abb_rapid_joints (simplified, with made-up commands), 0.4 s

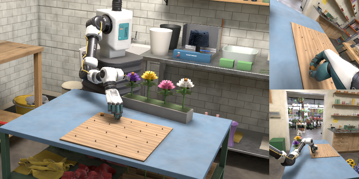R joints 27 29 82 16 -70 16, 565 -464 925, 4 -1 -100, 94 -35 4, 13, tips 15 30 125, 24 58 126, 6 59 126, -10 40 66, -21 39 60. Torso joints 391. Base. Camera 1973 -1709 1702, -68 66 -32, 68 73 6
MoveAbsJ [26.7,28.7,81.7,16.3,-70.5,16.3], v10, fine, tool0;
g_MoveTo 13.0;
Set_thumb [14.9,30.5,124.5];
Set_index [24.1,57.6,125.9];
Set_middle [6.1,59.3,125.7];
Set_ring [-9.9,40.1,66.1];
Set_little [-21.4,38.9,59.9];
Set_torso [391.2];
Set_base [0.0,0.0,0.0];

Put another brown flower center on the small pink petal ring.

MoveAbsJ [26.7,29.1,82.5,16.6,-71.3,16.5], v10, fine, tool0;
g_MoveTo 0.0;
Set_thumb [16.1,47.4,119.3];
Set_index [22.6,51.3,122.5];
Set_middle [5.5,51.2,122.1];
Set_ring [-9.9,40.2,62.0];
Set_little [-20.4,38.9,56.9];
Set_base [-0.1,-0.2,0.0];
